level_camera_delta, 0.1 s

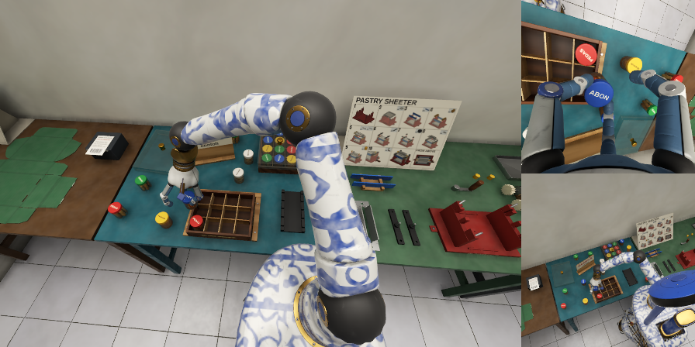R -257 635 355, -25 95 -18, -91 -16 38, 55, tips 0 -33 147, 38 21 147, -26 16 147. Base. Camera 795, 0 81 58, 100 0 0

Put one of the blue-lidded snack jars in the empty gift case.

R520512503499497500485t500509498i500500500m507489497 B500500500
